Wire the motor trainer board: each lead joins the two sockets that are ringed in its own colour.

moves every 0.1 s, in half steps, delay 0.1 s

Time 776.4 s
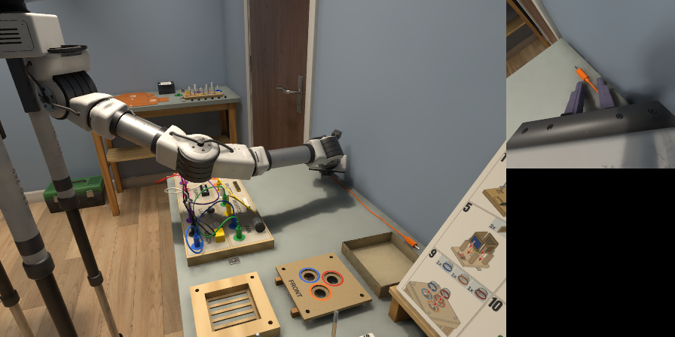C525 R560617495519562576597500476024e466571417

hold
hold
hold
hold
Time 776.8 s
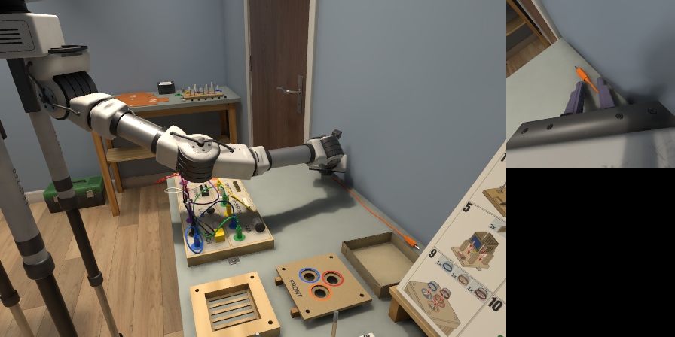C525 R560617495518562576597501476024e466571417

R494500498
R484498497
R474498493
R468498491
R463500490
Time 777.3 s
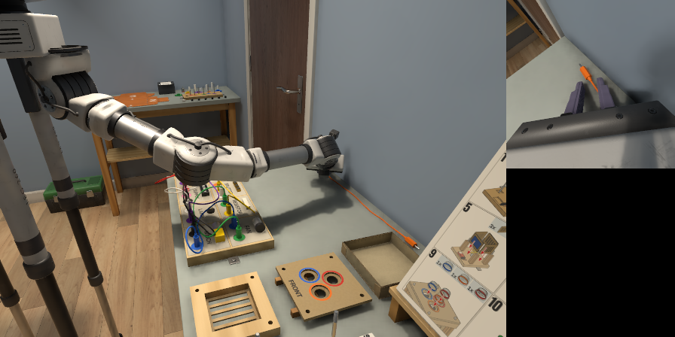C525 R556617494518562576597501476024e463573411

R465498490500498500500
R480486495500496500500
R498476504500492500500
R513474515500484500500
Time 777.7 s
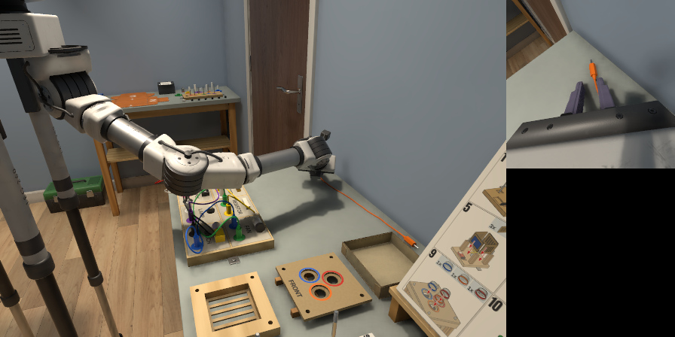C525 R550615493517563576597501478024e461572406

R519480523500480502500
R517490521500482502500
R511498514500488500500
R504504504
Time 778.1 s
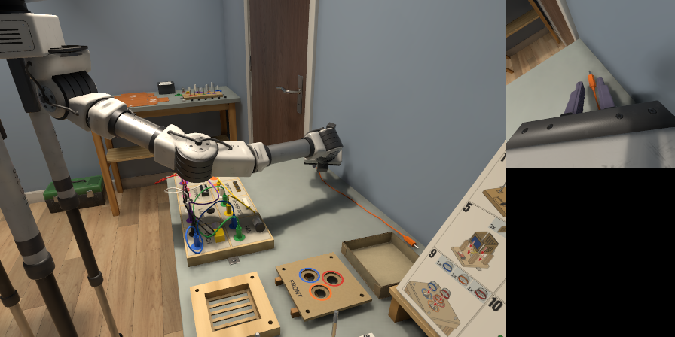C525 R554612497507563578599501490024e467569417

R502504500502498500500
R500502500
hold
hold
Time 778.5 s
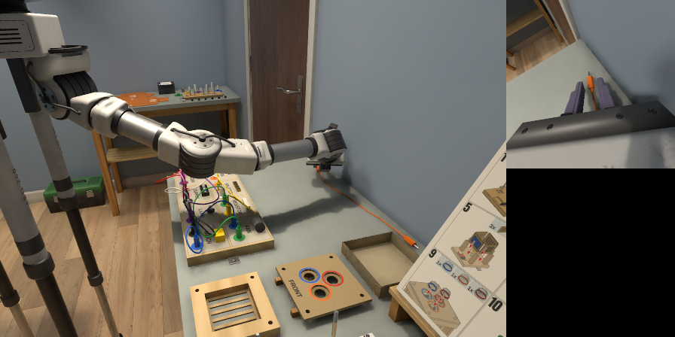C525 R554612497506562578600501492024e467569418

hold
R500502502498502500500
R500504506498506500500
R498506510500508500500
R498506510500510500500
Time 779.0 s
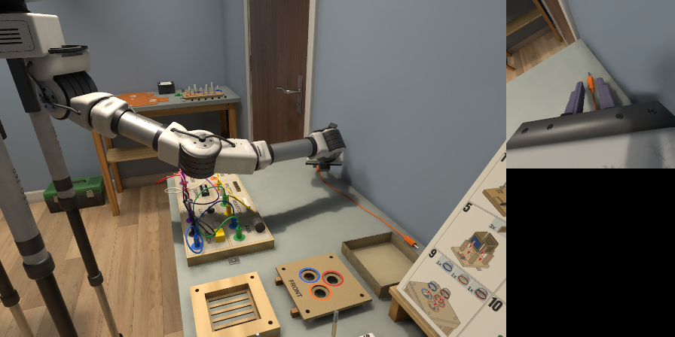C525 R554612498508563578599501489024e467569417

R500506510500510500500
R500508506
R500510506
R500510506
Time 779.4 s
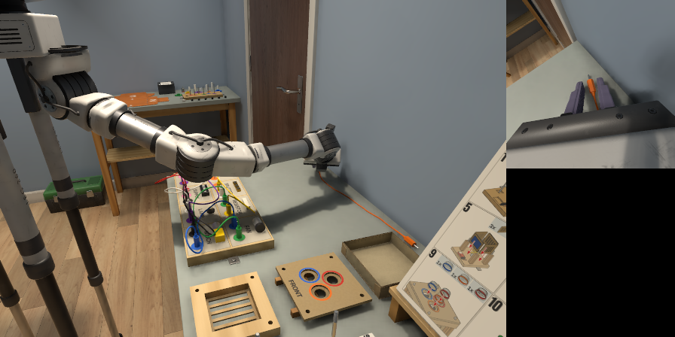C525 R554614500512563577599501484024e466571416

R500510506
R500510504
R500512502
R500512500
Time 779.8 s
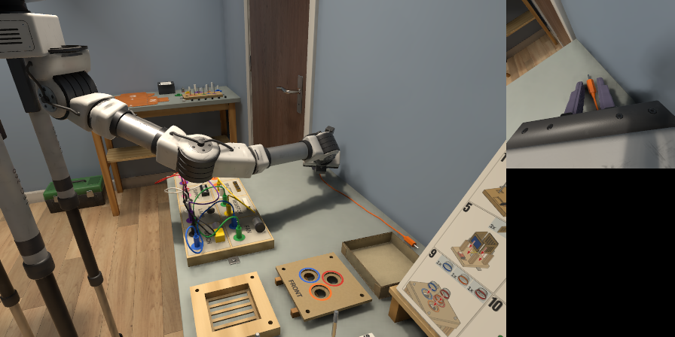C525 R554616501512563577599501484024e466572417

R500512500
R500500500
hold
hold
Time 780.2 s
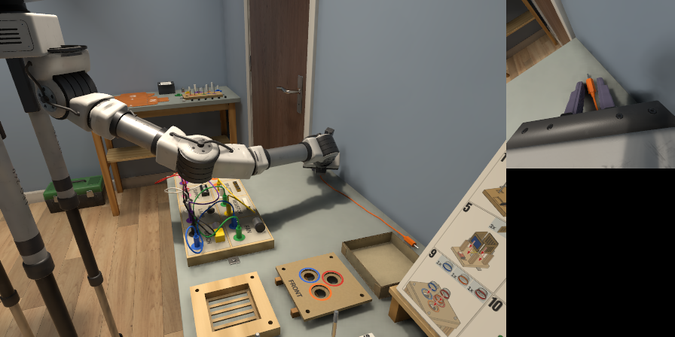C525 R554617501512562577599501484024e466572417

hold
hold
hold
R500500500500500500476
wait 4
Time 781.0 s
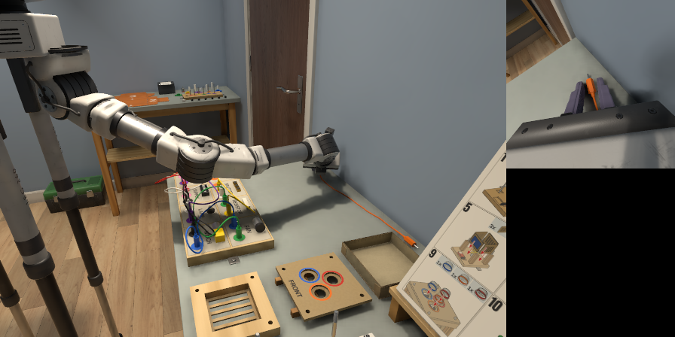C525 R554617501512562577599501484013e466572417

hold
R500498500498502500500
R494488498492504500500
R484476495484506501500
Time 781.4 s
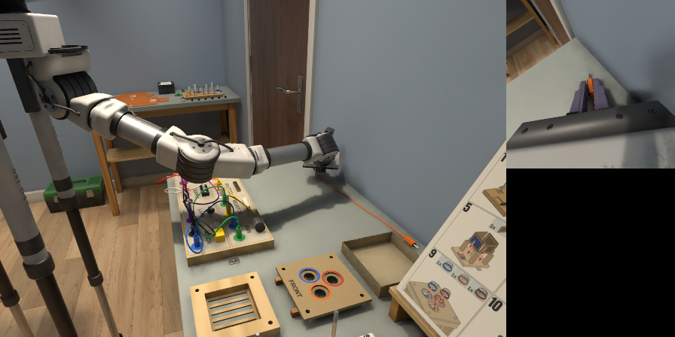C525 R554616501513564576598501483012e466571416

R472470491474510503500
R461468490468512507500
R449464486464514510500
R437460483464514510500
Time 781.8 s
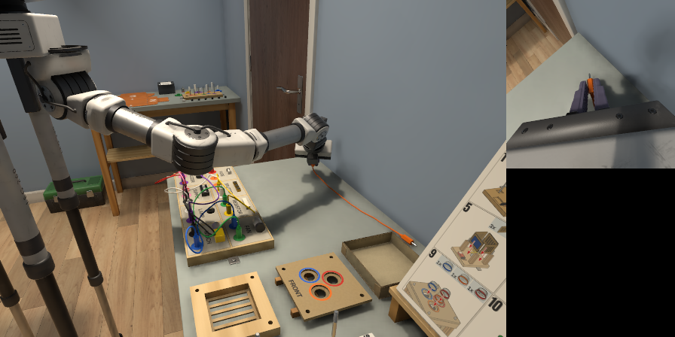C525 R546610499515579560597501474012e467559407

R425456479464514510500
R417454476464514512500
R411450474464514512500
R405448476465514514500
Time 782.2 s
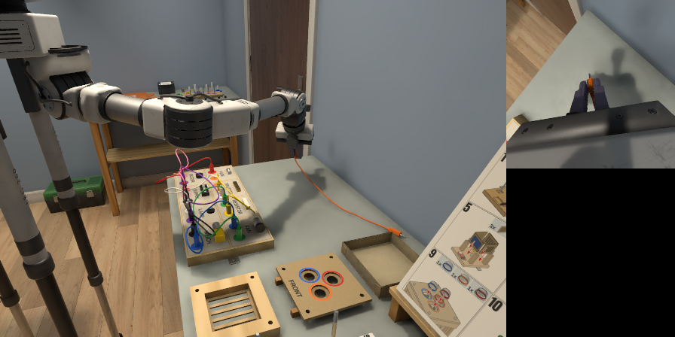C525 R529601495514592537594500465012e466541401

R401448475465514516500
R399450475467512516500
R397452473467512516500
R397454475467514518500
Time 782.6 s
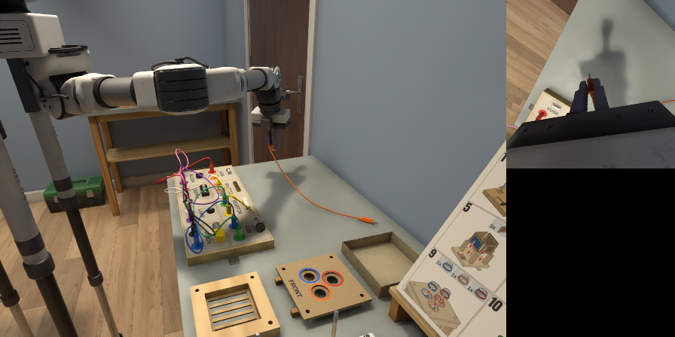C525 R507591489507599512590499456012e465525401

R397460475467514520500
R399466477467514520500
R405476476469514519500
R411486480469514521500
